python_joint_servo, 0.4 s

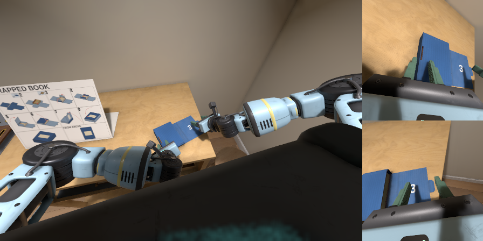R joints 102 54 -125 118 0 -44 -81, 509 -223 51, 73 24 -64, 31 -95 -1, 60. L joints 85 7 -112 109 11 -99 -49, 426 -12 40, 79 3 -62, 21 -95 22, 30. Torso joints 463. Base. Camera 148 -21 573, 58 -17 -79, -28 -96 0
right.servo_j([1.788, 0.941, -2.174, 2.055, 0.007, -0.762, -1.417])
right.gripper.move(0.060)
left.servo_j([1.476, 0.128, -1.949, 1.907, 0.184, -1.731, -0.860])
left.gripper.move(0.030)
torso.move(0.463)
base.move(0.000, 0.000, 0.000)

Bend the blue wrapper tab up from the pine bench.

right.servo_j([1.750, 0.920, -2.144, 2.046, 0.035, -0.848, -1.351])
left.servo_j([1.470, 0.124, -1.951, 1.898, 0.179, -1.730, -0.854])
